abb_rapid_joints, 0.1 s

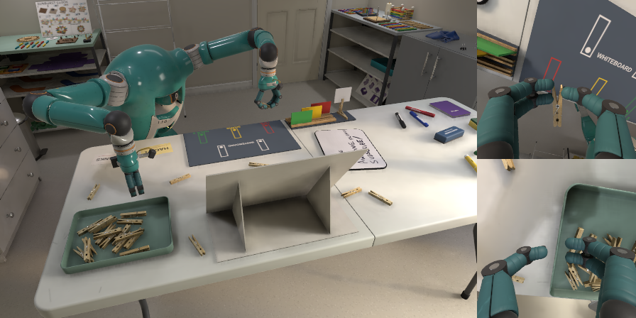R joints 105 104 -70 97 -77 88 -132, 493 -467 813, 0 0 -100, 88 -48 0, 24, tips 0 -21 129, 12 20 130, -12 20 130. L joints 132 66 -84 90 -75 92 -57, 574 179 858, 1 0 -100, -34 -94 -1, 9, tips 0 15 130, 12 -11 130, -12 -11 130. Torso joints 282. Base. Camera 1231 -879 1451, -51 65 -57, 80 60 -3
T_ROB_R: MoveAbsJ [104.8,104.5,-69.7,96.9,-77.0,87.7,-132.2], vmax, fine, tool0;
T_ROB_R: g_MoveTo 23.9;
T_ROB_R: Set_thumb [0.0,-21.3,129.3];
T_ROB_R: Set_index [11.5,19.7,130.1];
T_ROB_R: Set_middle [-11.5,19.7,130.1];
T_ROB_L: MoveAbsJ [132.3,66.1,-83.7,90.3,-75.4,91.7,-56.8], vmax, fine, tool0;
T_ROB_L: g_MoveTo 9.3;
T_ROB_L: Set_thumb [0.0,15.2,129.6];
T_ROB_L: Set_index [11.5,-11.3,130.3];
T_ROB_L: Set_middle [-11.5,-11.1,130.2];
Set_torso [281.6];
Set_base [0.0,0.0,0.0];

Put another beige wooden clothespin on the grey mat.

T_ROB_R: MoveAbsJ [104.8,103.7,-69.6,95.1,-77.2,88.0,-133.1], vmax, fine, tool0;
T_ROB_R: g_MoveTo 24.2;
T_ROB_R: Set_thumb [0.0,-21.4,129.9];
T_ROB_R: Set_index [11.5,20.0,130.2];
T_ROB_R: Set_middle [-11.5,20.0,130.2];
T_ROB_L: MoveAbsJ [132.3,66.0,-83.7,90.3,-75.4,91.7,-56.8], vmax, fine, tool0;
T_ROB_L: g_MoveTo 0.0;
T_ROB_L: Set_thumb [0.0,10.7,128.0];
T_ROB_L: Set_index [11.5,-5.7,127.4];
T_ROB_L: Set_middle [-11.5,-6.9,128.4];
Set_base [0.0,-0.2,0.0];
